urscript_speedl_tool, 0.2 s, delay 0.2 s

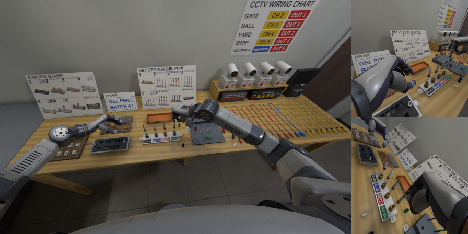R -4 500 416, -27 96 11, -74 -28 61, 0, tips 21 44 80, 17 49 125, 6 43 75, -10 40 66, -22 38 60. L -297 500 371, 72 68 12, -14 30 -94, 24, tips 15 -27 124, 21 -66 126, 4 -66 126, -12 -67 122, -27 -69 109. Base. Head -7 49. Camera 654, 0 75 66, 100 0 0

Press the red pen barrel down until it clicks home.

speedl(in_tool([0.072, 0.068, 0.026, 0.00, 0.00, 0.00]), a=5) # right
rq_move(255) # right
set_thumb([0.000, 0.000, 0.000]) # right
set_index([0.000, 0.000, 0.000]) # right
set_middle([0.000, 0.000, 0.000]) # right
set_ring([0.000, 0.000, 0.000]) # right
set_little([0.000, 0.000, 0.000]) # right
speedl(in_tool([0.000, 0.000, 0.000, 0.00, 0.00, 0.00]), a=5) # left
rq_move(191) # left
set_thumb([0.000, 0.000, 0.000]) # left
set_index([0.000, 0.000, 0.000]) # left
set_middle([0.000, 0.000, 0.000]) # left
set_ring([0.000, 0.000, 0.000]) # left
set_little([0.000, 0.000, 0.000]) # left
set_base([0.000, 0.000, 0.00])
set_head([0.00, 0.00])
